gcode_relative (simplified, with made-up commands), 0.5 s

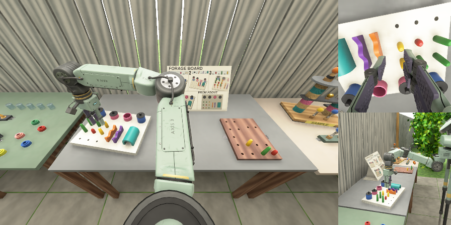R 641 353 129, 0 1 -100, 34 94 1, 33. Base. Head 0 42. Camera 239 0 553, 74 0 -67, 0 -100 0

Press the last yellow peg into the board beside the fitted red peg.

G91 G1 X-9.9 Y-118.2 Z-1.8
